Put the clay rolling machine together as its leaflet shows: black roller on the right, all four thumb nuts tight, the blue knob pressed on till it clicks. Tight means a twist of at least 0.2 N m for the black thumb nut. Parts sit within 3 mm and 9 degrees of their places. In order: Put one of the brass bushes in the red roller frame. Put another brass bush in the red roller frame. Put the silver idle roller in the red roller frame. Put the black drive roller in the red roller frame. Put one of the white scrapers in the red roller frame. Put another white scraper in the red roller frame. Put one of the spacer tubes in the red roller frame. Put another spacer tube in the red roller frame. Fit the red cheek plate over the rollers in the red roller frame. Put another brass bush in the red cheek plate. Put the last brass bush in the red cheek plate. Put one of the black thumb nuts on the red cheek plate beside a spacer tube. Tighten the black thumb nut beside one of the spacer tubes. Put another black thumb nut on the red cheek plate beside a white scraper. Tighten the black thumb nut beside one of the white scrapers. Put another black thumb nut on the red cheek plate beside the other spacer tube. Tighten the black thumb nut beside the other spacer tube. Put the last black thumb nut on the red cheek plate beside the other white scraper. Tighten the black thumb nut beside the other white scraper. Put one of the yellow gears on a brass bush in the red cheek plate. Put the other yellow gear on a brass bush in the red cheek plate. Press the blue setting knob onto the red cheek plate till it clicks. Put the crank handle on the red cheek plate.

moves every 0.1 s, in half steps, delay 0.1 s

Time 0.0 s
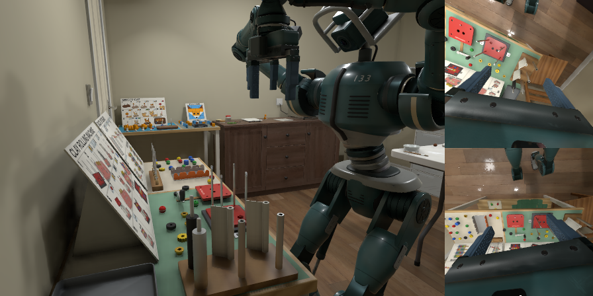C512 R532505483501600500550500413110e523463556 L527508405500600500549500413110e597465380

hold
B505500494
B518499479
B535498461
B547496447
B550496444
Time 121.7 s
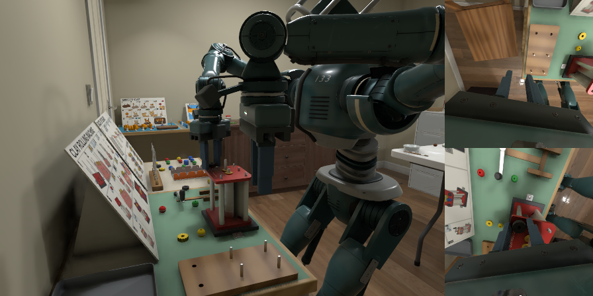C512 R493557439501600499556500583033e496479511 L515539354501600501487499599029e589488343

R498500501500380500500
R498500501500380500500
R500500500500380500500
R502500499498380501500e493516504
R500500500498380501500
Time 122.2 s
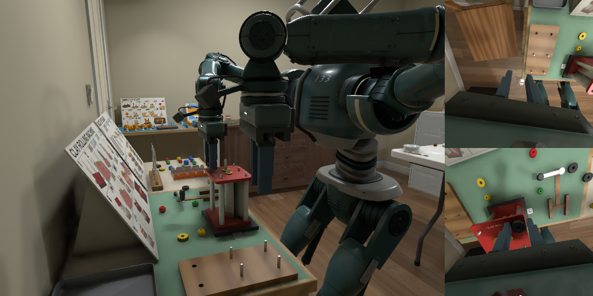C512 R493557440501600500451501587033e494485512 L515539354501600501487499599029e589488343

R500500500500378500500
R500502500500380500500
R500502500500380500500
R500500500500378500500
R500500500500380500500
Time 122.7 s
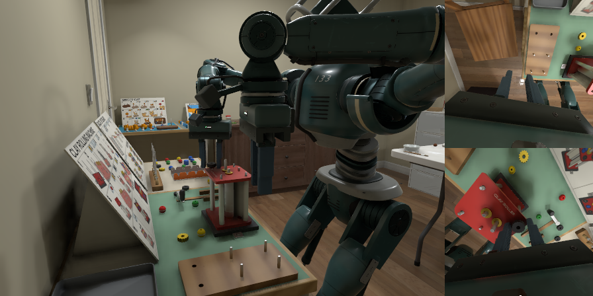C512 R493557440501600500400501494033e492490514 L515539354501600501487499599029e589488343

R500500500500380500500e497512499
R502500499500380500500
R502500499500380500500
R501502502500380500500
R498500501500378500500
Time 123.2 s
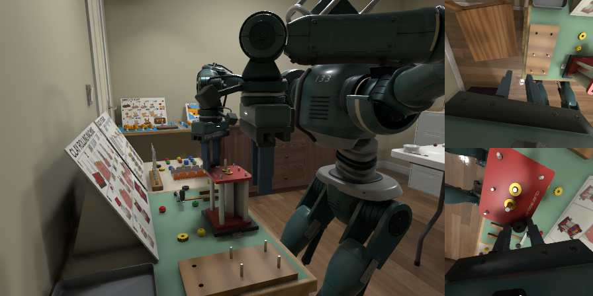C512 R493557439501600500460500408033e491494514 L515539354501600501487499599029e589488343

R500500500500378500500
R500500500500378500500e499506498
R500500500500380500500
R500500500500380500500
R500500500502380499500
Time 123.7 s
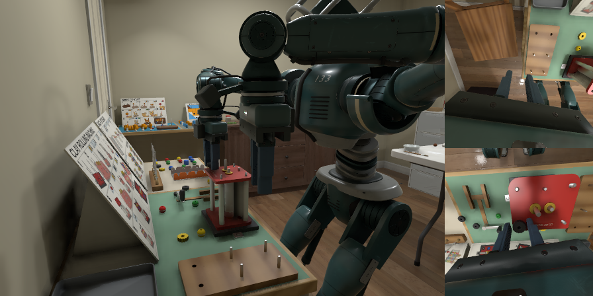C512 R493557440501600499565499424033e490497514 L515539354501600501487499599029e589488343

R500500500502388499500
R500500500500428500500
hold
R500500500500496500500
hold
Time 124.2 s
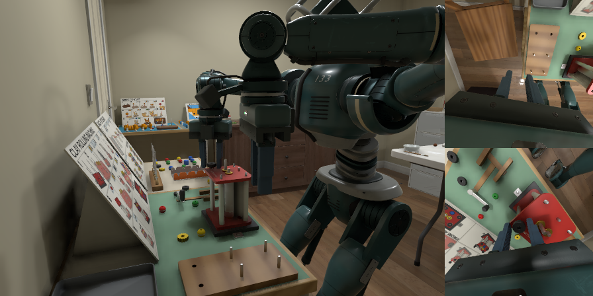C512 R493557440501600500598499478033e490499514 L515539354501600501487499599029e589488343

hold
R500500500500500500467
hold
hold
hold
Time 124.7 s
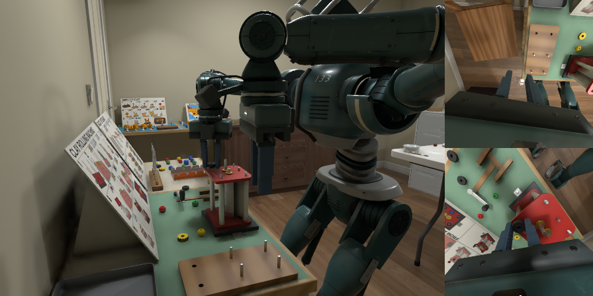C512 R493557439501600500598499479025e490499514 L515539354501600501487499599029e589488343

R500500500500510500500
R500500500500550500500
R500500500500594500500e502488499
R500500500500616500500
R500500500500618500500
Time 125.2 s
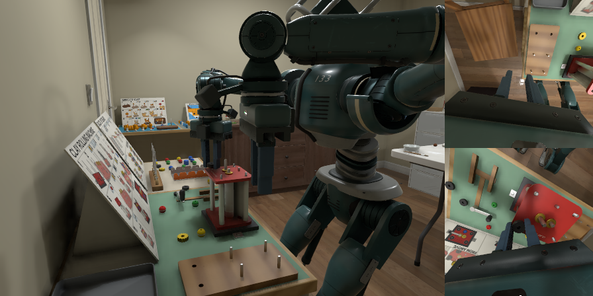C512 R493557439501600500570499429024e490497514 L515539354501600501487499599029e589488343

R500500500500620500500
R498500501500620500500
R498500501500620500500e503482498
R498500501502622499500
R498500501502622499500
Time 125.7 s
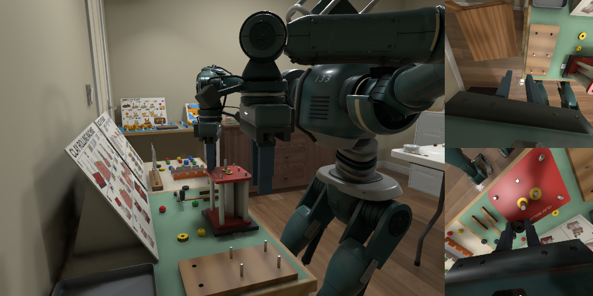C512 R493557439502600499469500405024e491494514 L515540354501600501487499599029e589488343

R498500501501622502500
R498500501503620501500
R498500501502620499500
R498500501500620500500e506476498
R499500503502622499500
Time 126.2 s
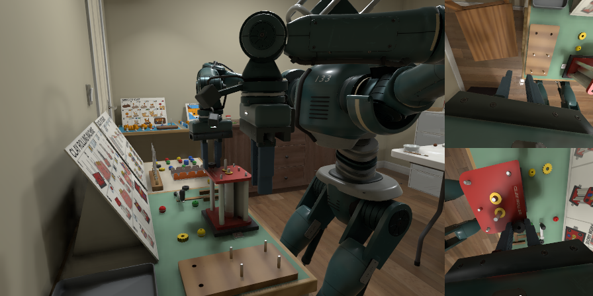C512 R493557439501600499401501486024e492490513 L515539354501600501487499599029e589488343

R499500503502622499500
R499500503502622499500
R499500503502620499500
R499498503502620499500
R499498503502620499500
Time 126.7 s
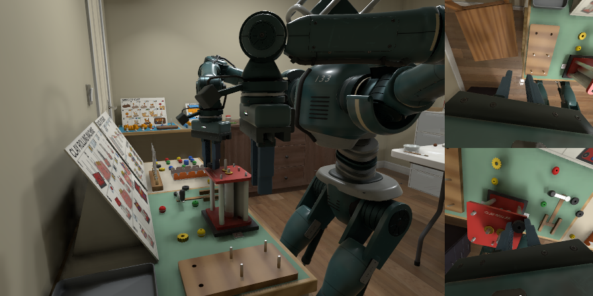C512 R493557439501600499443501582024e493485513 L515540353501600501487499599029e589488343

R498498501500620500500e511474491
R498498501500622500500
R498498501500620500500
R498498501500620500500
R500498500500620500500
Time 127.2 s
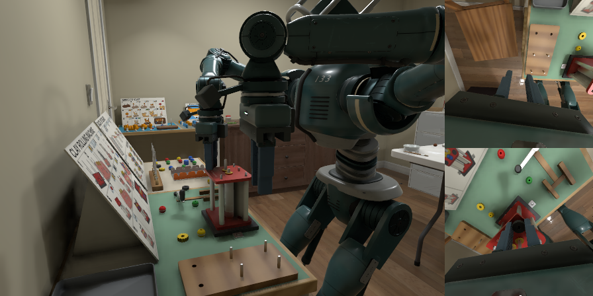C512 R493557439501600499548500588024e496479511 L515539354501600501487499599029e589488344

R498498501500620500500
R498498501500612500500e517470486
R498498501500572500500
hold
hold
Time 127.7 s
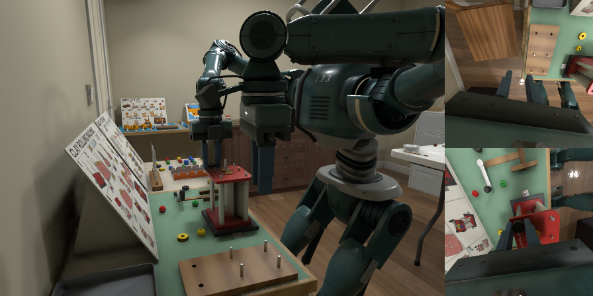C512 R493557440501600499596499530024e499474509 L515539354501600501487499599029e589488343

hold
R497498499500500500510
R497498499500500500509
R500498500
hold
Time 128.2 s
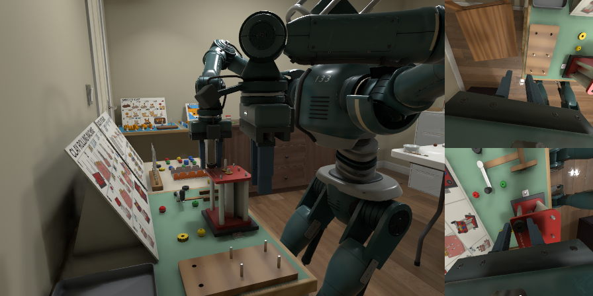C512 R493557440501600499596499529033e499473509 L515539354501600501487499599029e589488343

R502500499502472499500
R500500500502426499500
R500500500500392500500
R500502500498380501500
R500502500500378500500
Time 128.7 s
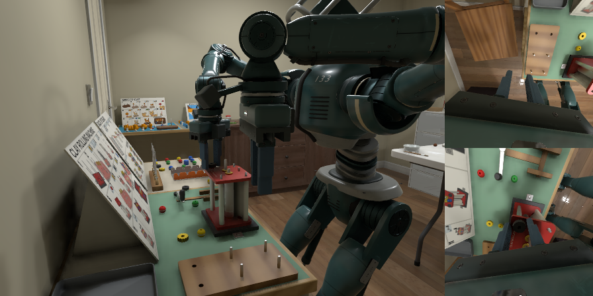C512 R493557439501600499556500583033e496478511 L515539354501600501487499599029e589488343

R501500502500380500500
R500500500500380500500
R500500500500380500500
R500500500500378500500
R500500500500380500500e493518504
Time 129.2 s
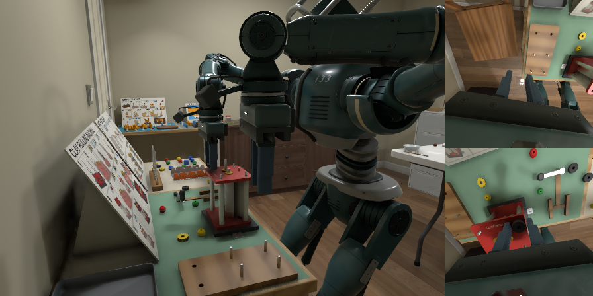C512 R493557439501600500450501587033e493485512 L515539354501600501487499599029e589488343

R500502500500378500500
R500502500500380500500
R500500500499380498500
R501500502499380498500e496512505
R500500500498380501500
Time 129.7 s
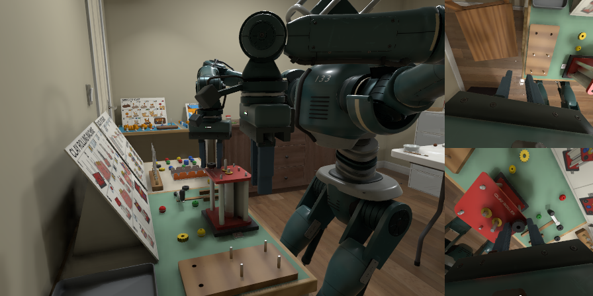C512 R493557440502600500400502494033e492490513 L515539354501600501487499599029e589488343

R500500500500380500500
R502500499500380500500
R500500500500378500500
R500500500500378500500
R500500500500378500500
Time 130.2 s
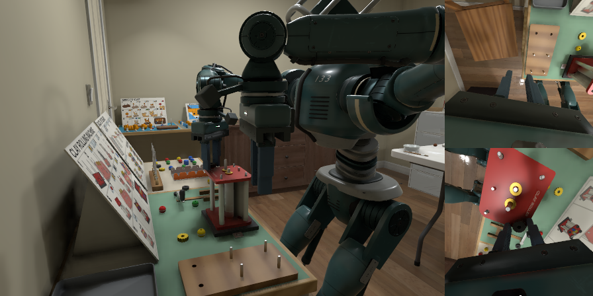C512 R493557440501600500461500408033e491494514 L515539354501600501487499599029e589488343

R500500500500380500500e498508501
R500502500500380500500
R500500500500380500500
R500500500500378500500
R500500500500378500500
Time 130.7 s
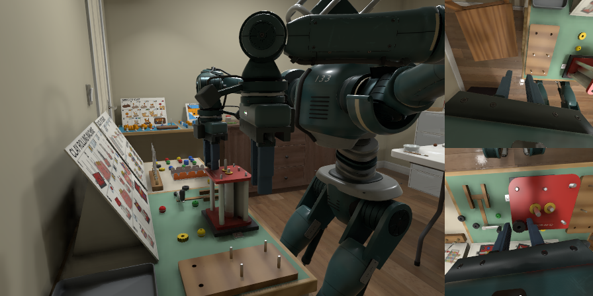C512 R493557439501600499565499424033e490497514 L515539354501600501487499599029e589488343

R500500500500380500500
R500500500500408500500
R500500500500452500500
hold
hold
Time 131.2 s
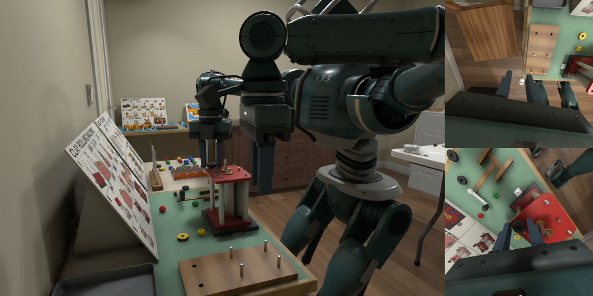C512 R493557439501600499598499480033e490499514 L515539354501600501487499599029e589488343

hold
R500500500502500499467
hold
hold
hold
hold
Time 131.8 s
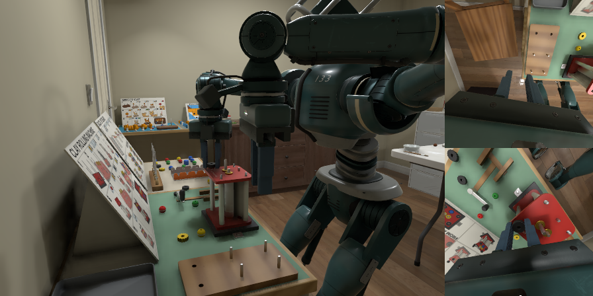C512 R493557439501600500598499480024e490499514 L515539354501600501487499599029e589488343

hold
R500502500498528501500e501492504
R500500500500574500500
R500500500500608500500
R500500500500618500500
R500500500501620502500
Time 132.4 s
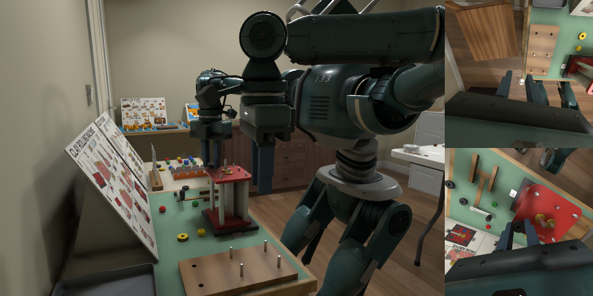C512 R493557439501600500571499430024e490497514 L515540354501600501487499599029e589488343

R498500501501620502500e503482498
R498500501500622500500
R498500501500622500500
R498500501503622501500
R498500501503622501500
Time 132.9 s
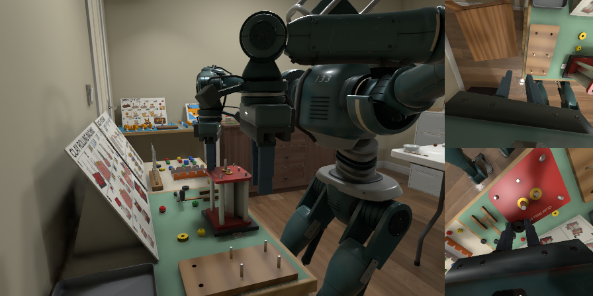C512 R493557439501600499469500405024e491494514 L515539354501600501487499599029e589488343

R498500501500620500500
R498500501500622500500e505478497
R498500501502622499500
R498500501502620499500
R499500503502622499500
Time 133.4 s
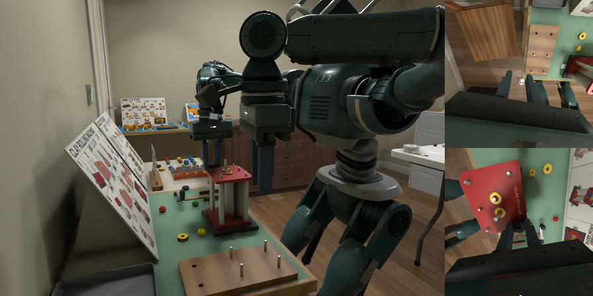C512 R493557439501600499401501485024e492490513 L515539354501600501487499599029e589488343

R499500503502620499500
R499500503502620499500
R499500503502622499500
R498498501502622499500e510474493
R498498501502620499500
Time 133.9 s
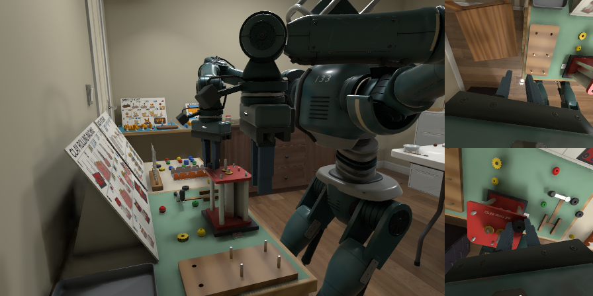C512 R493557439501600499443501582024e494485512 L515540354501600501487499599029e589488343

R498498501500622500500
R498498501501622502500
R498498501501622502500
R498498501500620500500
R498498501500620500500
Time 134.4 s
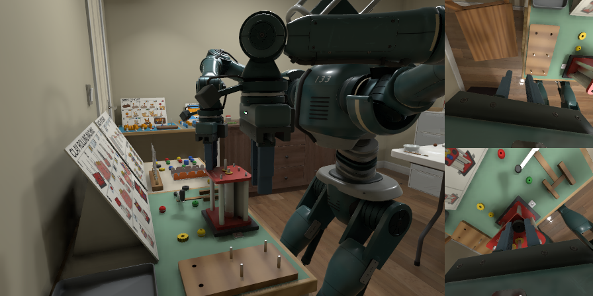C512 R493557439501600499548500588024e496479511 L515539354501600501487499599029e589488344

R498498501502620499500e517468486
R498498501502594499500
R498498501501548502500
hold
hold
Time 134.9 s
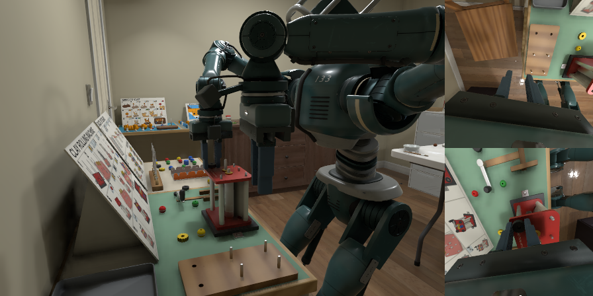C512 R493557439501600499595499530024e499474509 L515539354501600501487499599029e589488344

hold
R498498501500500500510
R498498501500500500509
hold
hold
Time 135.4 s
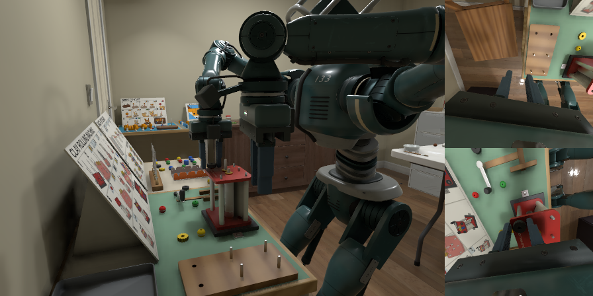C512 R493557440501600499596499529033e499474509 L515539354501600501487499599029e589488344

R502500499500472500500
R502500499500424500500
R500500500500392500500
R500500500500382500500
R500500500500380500500
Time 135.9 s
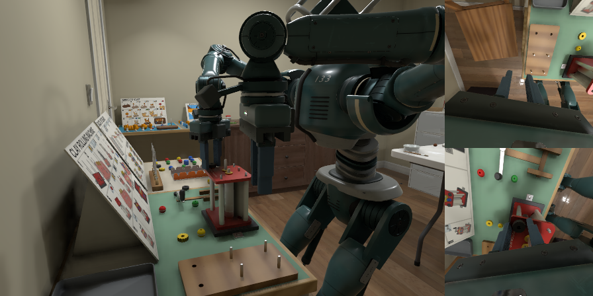C512 R493557440502600499556500583033e496479511 L515539354501600501487499599029e589488343

R500500500501378502500
R500502500500380500500
R500502500500378500500
R500500500500378500500
R500500500500380500500e495514503
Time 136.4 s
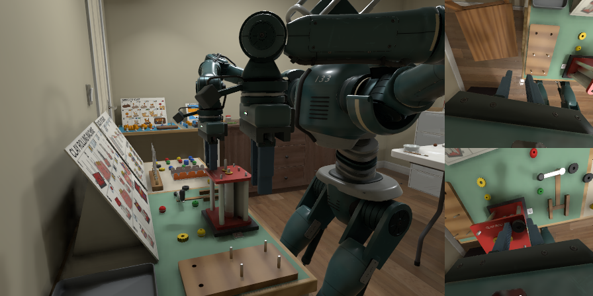C512 R493557440501600500450501587033e493486513 L515539354501600501487499599029e589488343

R500500500500380500500
R500500500500380500500
R500500500499378498500
R500500500499378498500
R500500500500380500500
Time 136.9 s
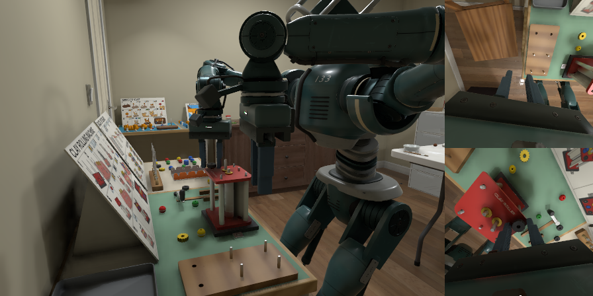C512 R493557440501600500400501494033e492490514 L515539354501600501487499599029e589488343

R500502500500378500500
R502500499500380500500e497512499
R500500500500380500500
R500500500499378498500
R500502500499378498500
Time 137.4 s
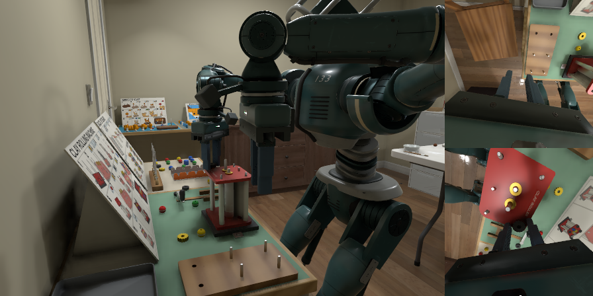C512 R493557439501600500461500408033e491495514 L515539354501600501487499599029e589488343

R500500500500378500500e498508501
R500500500500380500500
R500500500500380500500
R500500500500380500500
R500500500500378500500
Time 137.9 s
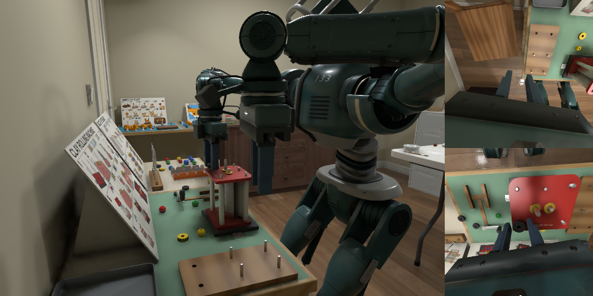C512 R493557440501600500565499424033e490498514 L515540354501600501487499599029e589488343

R500500500499378498500
R500500500499406498500
R500502500500452500500
R500500500
hold
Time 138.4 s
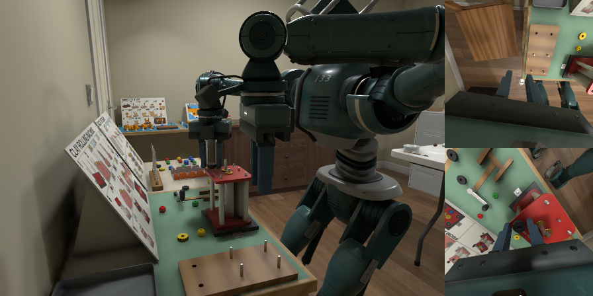C512 R493557439501600500598499480033e490500514 L515539354501600501487499599029e589488343

hold
R500500500500500500467
hold
hold
hold
hold
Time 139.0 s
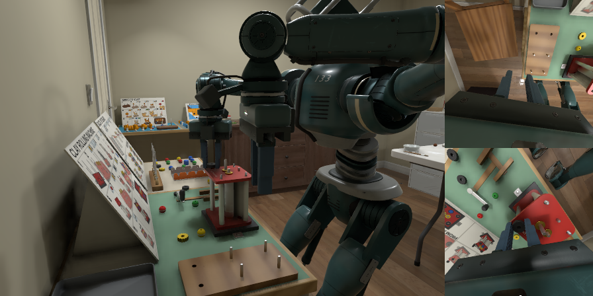C512 R493557439501600500598499480024e490500514 L515539354501600501487499599029e589488343

hold
R500500500500528500500e502490499
R500500500500574500500
R500500500500608500500
R500500500501618502500
R500500500501622502500
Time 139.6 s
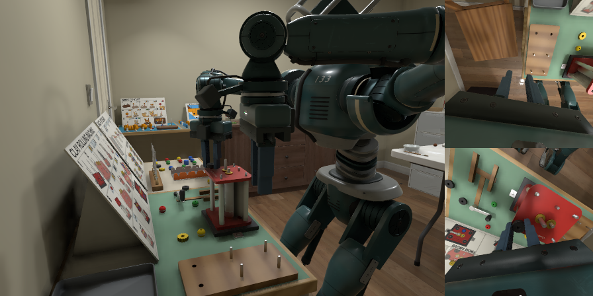C512 R493557439501600499572499430024e490497514 L515539354501600501487499599029e589488343

R498500501501620502500
R498500501500622500500e502486496
R498500501502622499500
R498500501502622499500
R498500501503620501500
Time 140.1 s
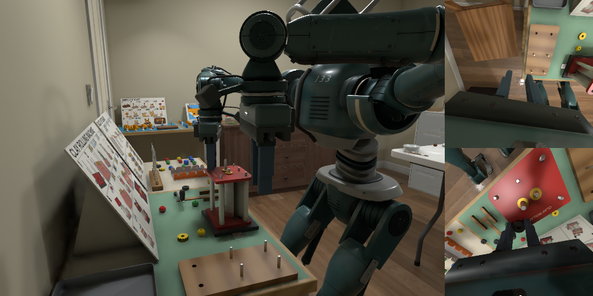C512 R493557439502600499469500405024e491495514 L515539354501600501487499599029e589488343

R498500501503620501500e505480497
R498498501503620501500
R499498503502622499500
R499498503500622500500
R499498503500622500500
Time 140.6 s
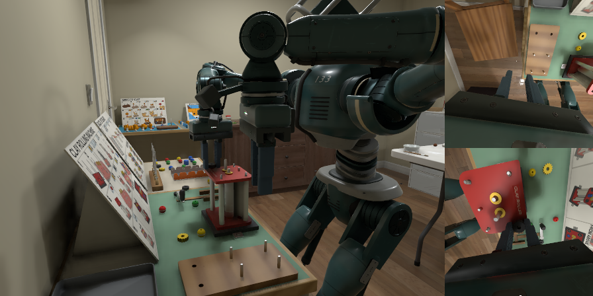C512 R493557439501600499401501485024e492490514 L515540353501600501487499599029e589488343

R499498503502622499500
R499498503502620499500e507476493
R499498503502620499500
R499498503502620499500
R499498503502622499500
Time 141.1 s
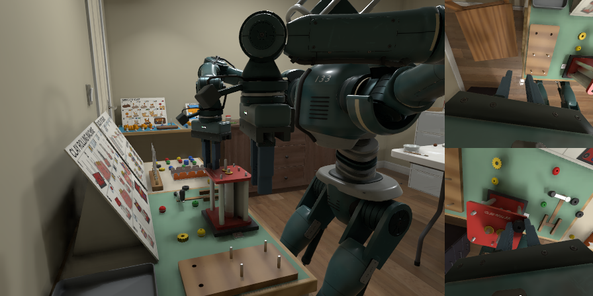C512 R493557439501600499443501582024e493485513 L515539354501600501487499599029e589488344

R501498502500620500500
R500498500500622500500
R500498500502622499500e513470491
R500498500502620499500
R500496500500622500500
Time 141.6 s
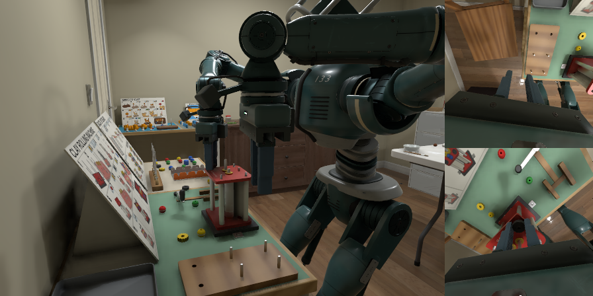C512 R493557439501600499548500588024e496479511 L515539354501600501487499599029e589488344

R500496500500620500500
R500496500502594499500
R498496501502548499500
hold
hold
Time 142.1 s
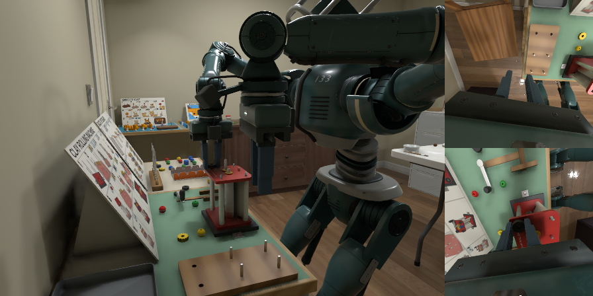C512 R493557440501600500595499530024e498475509 L515540354501600501487499599029e589488343

R499496498500500500510
R499496498500500500509
hold
R501502502
R501502502500492500500
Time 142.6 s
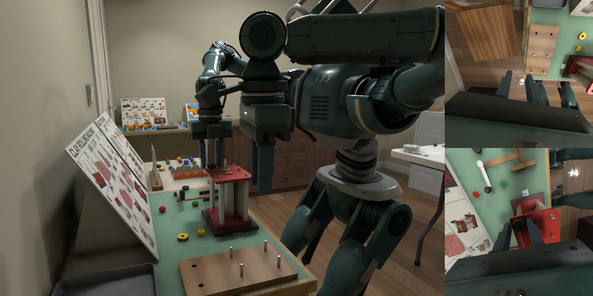C512 R493557439501600499596499529033e498475509 L515539354501600501487499599029e589488343

R501502502500452500500
R500500500500410500500
R500500500500390500500
R500500500500386500500
R500500500500384500500
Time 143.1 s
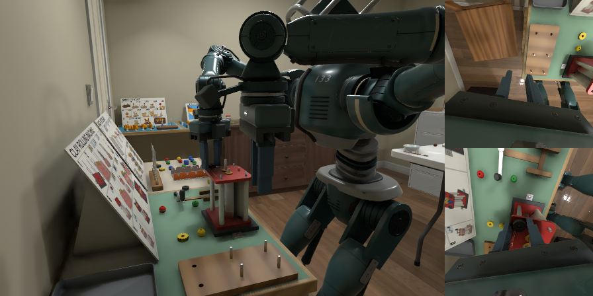C512 R493557439501600499559500581033e496480511 L515539354501600501487499599029e589488343

R500502500500384500500
R500502500500384500500
R500500500500386500500
R500500500500386500500e495512503
R500500500500386500500
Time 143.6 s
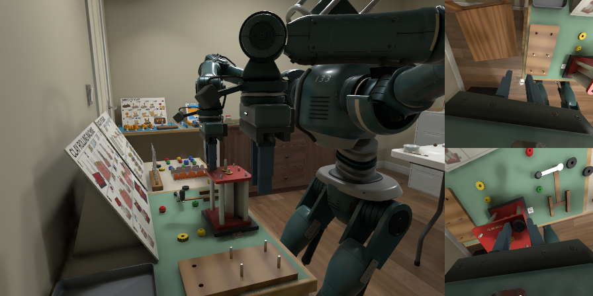C512 R493557439502600500458501591033e493486513 L515539354501600501487499599029e589488343

R500500500498386501500
R500500500500386500500
R500500500500386500500
R502500499500386500500
R500500500499384498500
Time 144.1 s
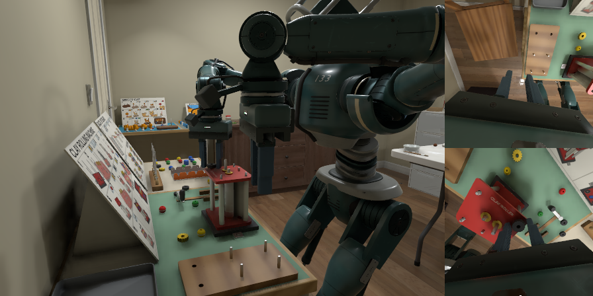C512 R493557439501600500400501509033e492490513 L515540354501600501487499599029e589488343

R501502502500384500500
R500500500500386500500
R500500500500394500500e499504503
R500500500500434500500
R500500500500474500500
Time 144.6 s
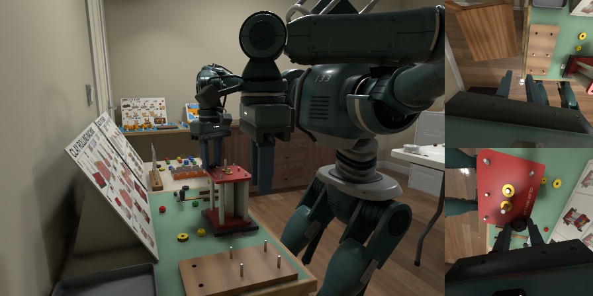C512 R493557440501600500439500421033e491493514 L515540354501600501487499599029e589488343

hold
hold
R500500500500502500467
hold
hold
